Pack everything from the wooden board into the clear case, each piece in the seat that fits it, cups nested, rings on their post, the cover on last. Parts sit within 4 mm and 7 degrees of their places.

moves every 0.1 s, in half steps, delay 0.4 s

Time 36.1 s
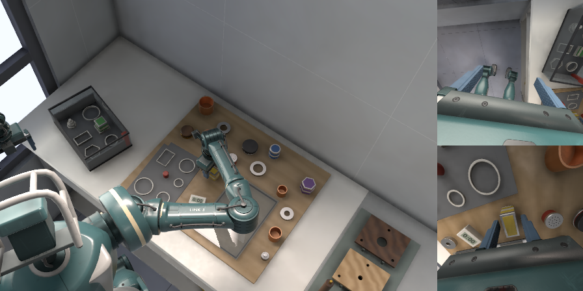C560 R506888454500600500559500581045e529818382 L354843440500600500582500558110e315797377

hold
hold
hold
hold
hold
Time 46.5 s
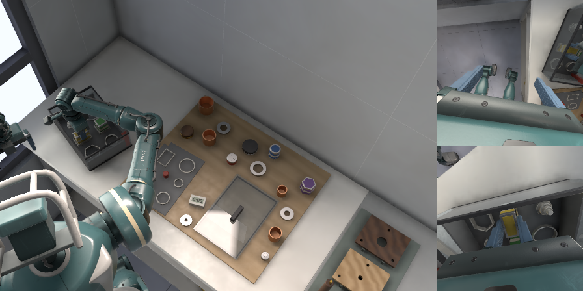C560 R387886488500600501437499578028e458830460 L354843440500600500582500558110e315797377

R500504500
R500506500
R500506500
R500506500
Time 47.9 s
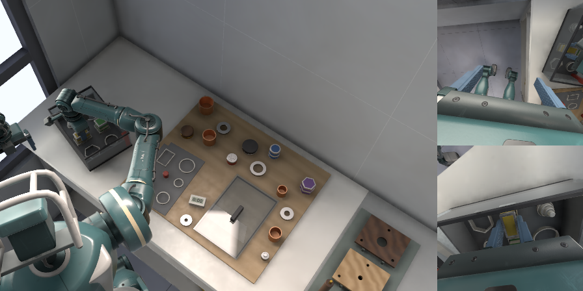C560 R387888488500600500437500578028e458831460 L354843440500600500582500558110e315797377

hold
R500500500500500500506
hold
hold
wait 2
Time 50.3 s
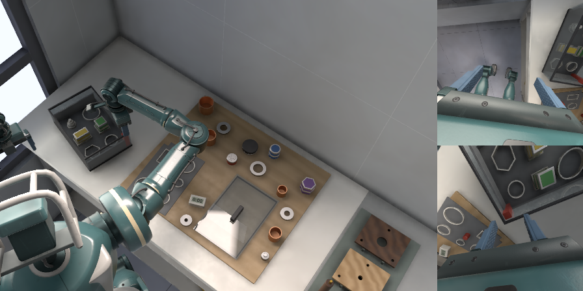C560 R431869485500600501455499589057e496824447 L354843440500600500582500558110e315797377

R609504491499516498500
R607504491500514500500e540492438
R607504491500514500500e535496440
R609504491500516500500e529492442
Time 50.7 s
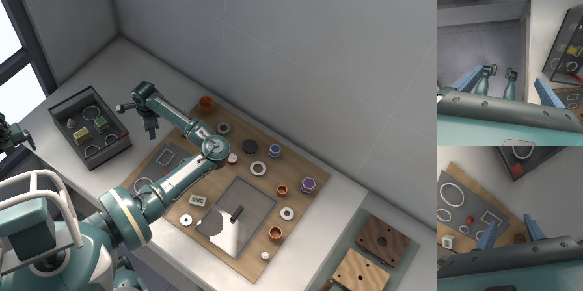C560 R455870483500600501466499594057e512821432 L354843440500600500582500558110e315797377

R609504491500516500500e524490446
R609506491499516498500e518492454
R609504491499516498500e514498461
R609504491500516500500
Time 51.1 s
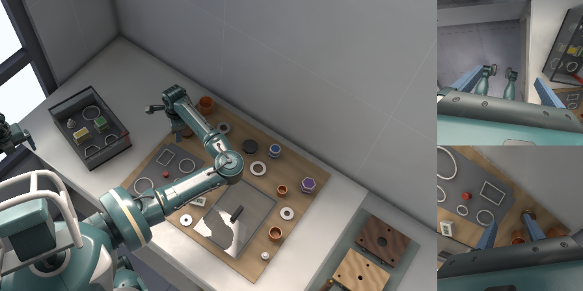C560 R478871482500600501477499597057e521819418 L354843440500600500582500558110e315797377

R609504491500514500500
R609504491499514498500
R609502491499516498500
R609504491500516500500
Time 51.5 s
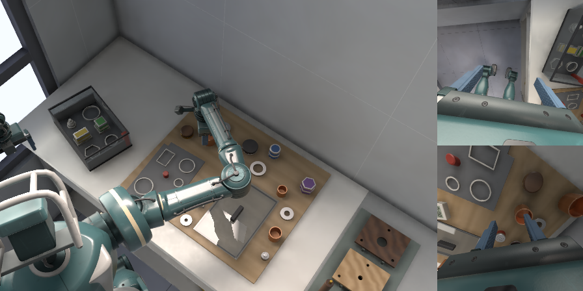C560 R502872480500600500489500599057e525817407 L354843440500600500582500558110e315797377

R607504491500516500500
R609504491499516498500
R607506491501514497500
R602516491501514497500
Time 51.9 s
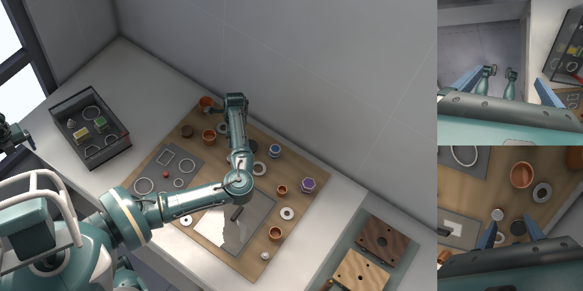C560 R526873478500600499500501600057e527816403 L354843440500600500582500558110e315797377

R590526493500514500500
R560532497
R528532501501504497500
R509520501
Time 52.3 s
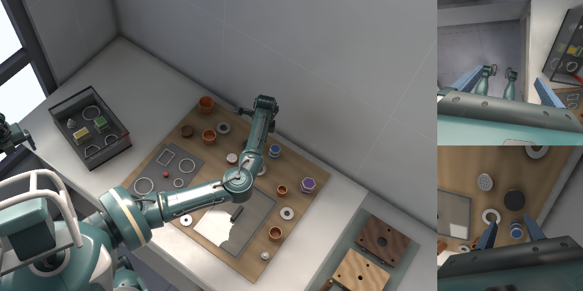C560 R547874477499600499511501599057e526816405 L354843440500600500582500558110e314797377

hold
hold
hold
hold
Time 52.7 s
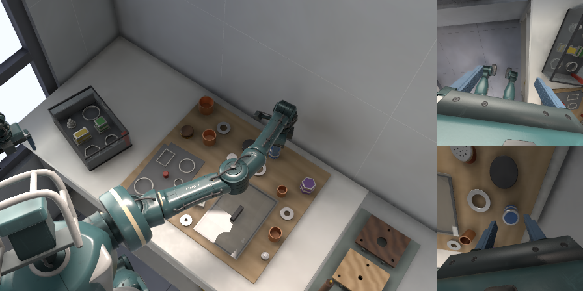C560 R563881476499600499519501598057e523819413 L354843440500600500582500558110e314797377

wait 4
R499510503
R499520504
R499524503
R500522500
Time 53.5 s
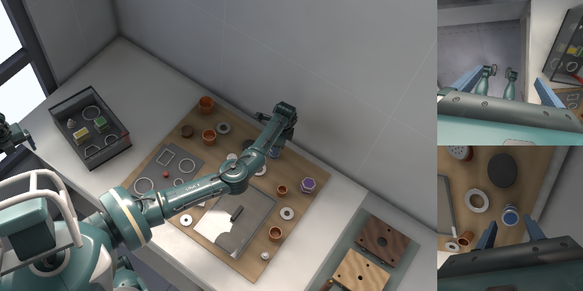C560 R564881476500600499519501598057e523819412 L354843440500600500582500558110e315797377

R500520500
R501516502
R500510500
hold
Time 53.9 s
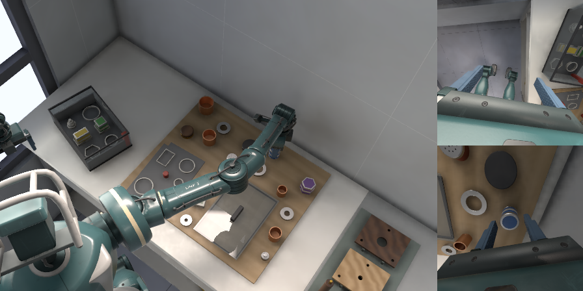C560 R563885476500600499519501598057e523820413 L354843440500600500582500558110e315797377

hold
R500500500500500500480
hold
hold
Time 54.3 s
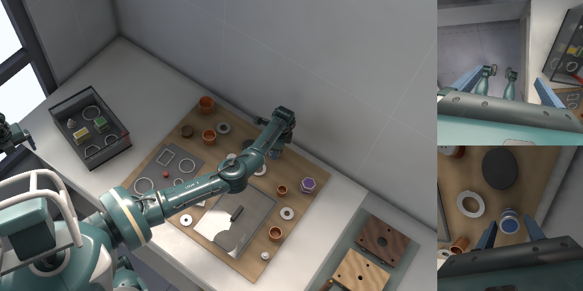C560 R563888477500600499519501598057e523821414 L354843440500600500582500558110e315797377

hold
hold
hold
R500484500
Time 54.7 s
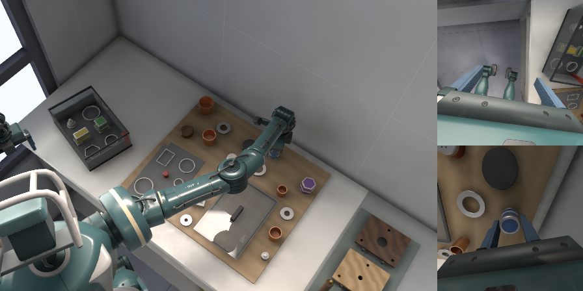C560 R563888476500600499519501598042e523821414 L354843440500600500582500558110e315797377

R494466502
R473448503
R449440505
R424450507
R406468509e511492465
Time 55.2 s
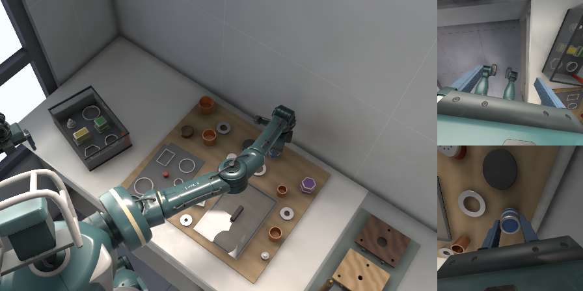C560 R563886477500600499519501598039e523821414 L354843440500600500582500558110e315797377

R396482510e507498472
R395488508e505502484
R395490508
R394490510
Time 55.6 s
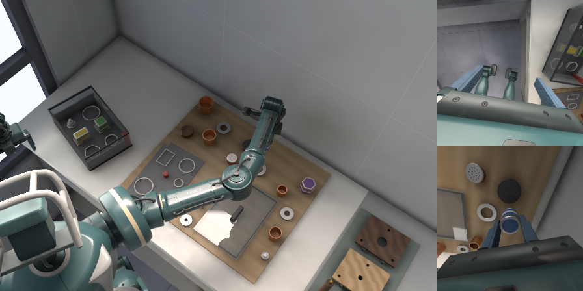C560 R550875477500600500519500598039e525817407 L354843440500600500582500558110e315797377

R394490510499498503500
R393490509
R393488509
R393488509
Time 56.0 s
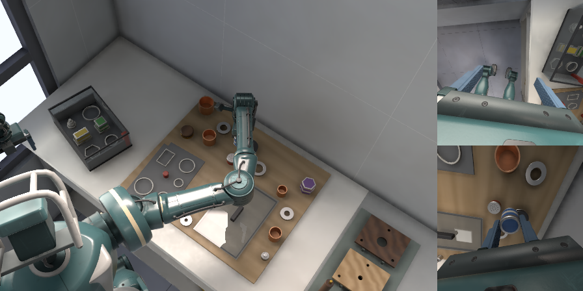C560 R528872479501600500519500598039e527816402 L354843440500600500582500558110e315797377

R396488510
R396490510
R393490509
R395488508
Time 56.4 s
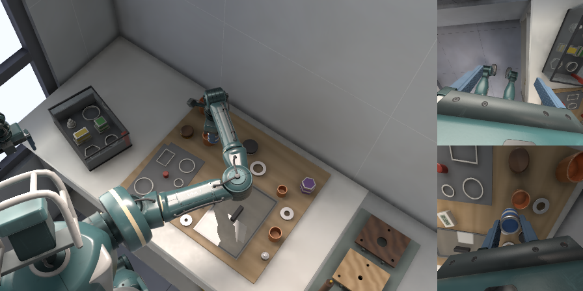C560 R508869480501600500518500598039e526816406 L354843440500600500582500558110e315797377

R396488510
R398490509
R396490510
R398488509
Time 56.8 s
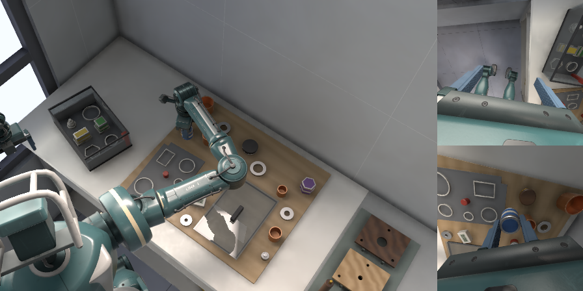C560 R482867481501600500518500598039e522817415 L354843440500600500582500558110e315797377

R394486510
R398488509
R394488510e433504565
R396492510500498500500e427500560
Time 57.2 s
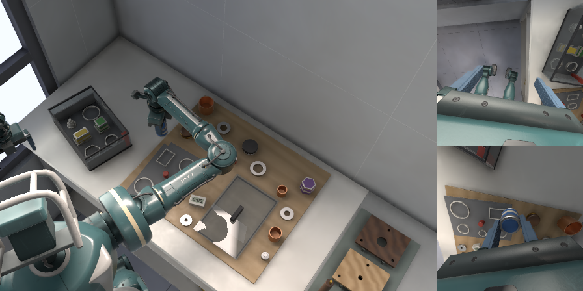C560 R459864483500600500519500598039e514820429 L354843440500600500582500558110e315797377

R396500510e425504553
R401516508e425508546
R420544506
R442572505
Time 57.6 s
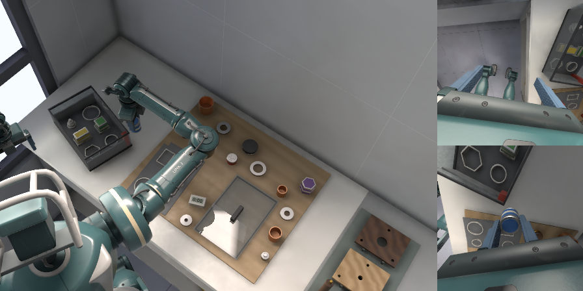C560 R436861485500600501518499598039e501822443 L354843440500600500582500558110e315797377

R469580502
R489576499
R500560500
R500542500
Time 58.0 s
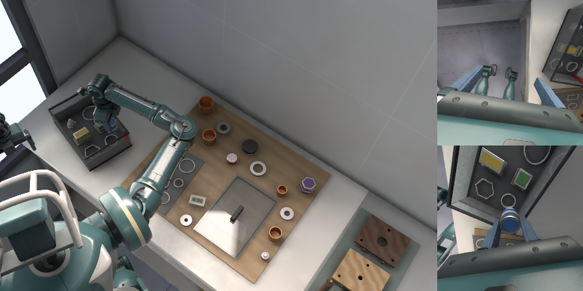C560 R418865486501600501518499598039e485824453 L354843440500600500582500558110e315797377

R500522500
hold
hold
hold
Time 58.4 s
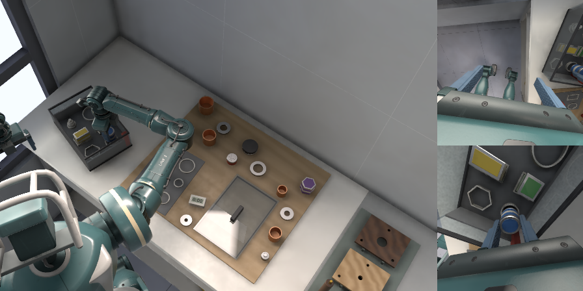C560 R414882486500600500518500598039e483829454 L354843440500600500582500558110e315797377

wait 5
R500502500
R500504500
R500508500
R500510500
R500510500
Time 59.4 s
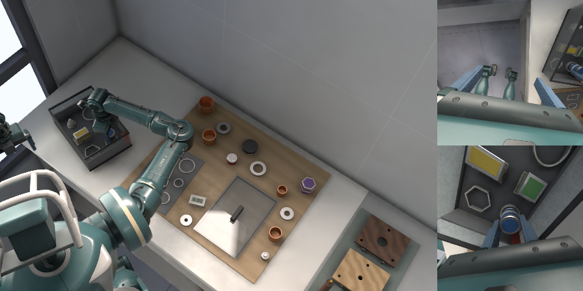C560 R413884486500600500518500598039e483830454 L354843440500600500582500558110e315797377

R500510500
R500510500
R500510500
R500508500
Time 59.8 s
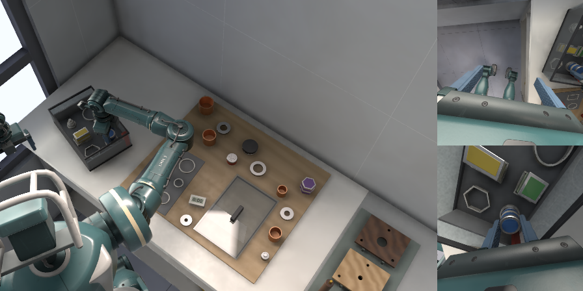C560 R413885486500600500518500598039e483830454 L354843440500600500582500558110e315797377

hold
hold
R500502500498500501506
hold
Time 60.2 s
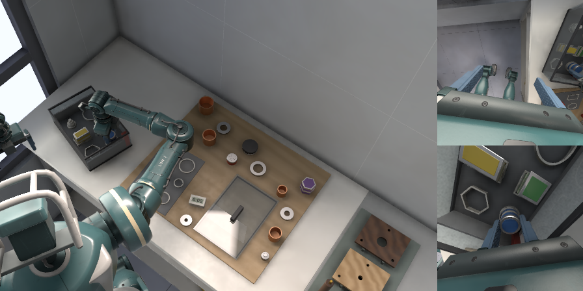C560 R413888486500600500518500598039e483831454 L354843440500600500582500558110e315797377

hold
hold
hold
hold
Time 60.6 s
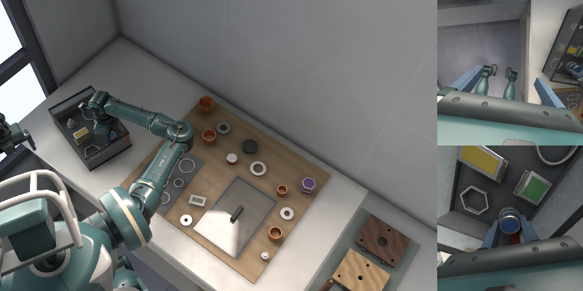C560 R414888486500600500518500598041e483831454 L354843440500600500582500558110e315797377

R500486500
R500468500
R500444500
R502426499502500499515e503474501
R513410496500504500500e510466499
R529408492499510498500e519468494
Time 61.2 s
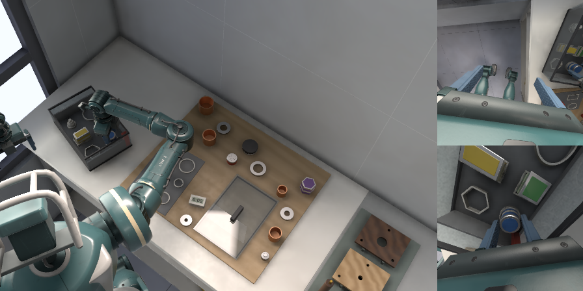C560 R413886486499600500518500598045e483831454 L354843440500600500582500558110e315797377

R556426485501520497500
R582450479502528499500
R597474476502534499500
R600494472499536498500
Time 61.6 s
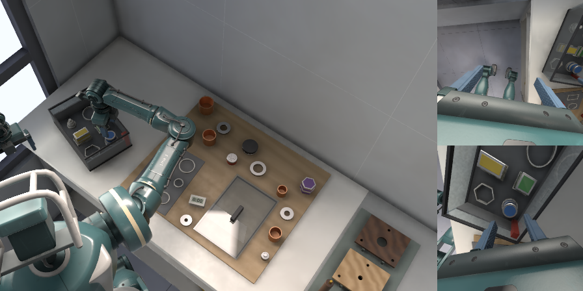C560 R416869486500600500520500598060e484826454 L354843440500600500582500558110e315797377

R602504472501536497500
R603504474501536497500
R605502473501536497500
R604502471502536499500
